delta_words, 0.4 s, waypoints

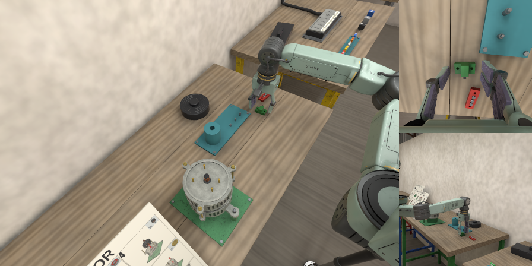R 187 664 627, 0 100 0, -83 0 56, 62. Base. Camera 700, -8 79 60, 100 10 0

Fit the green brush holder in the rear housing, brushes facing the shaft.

R down 12 tipaway 0 B500500500
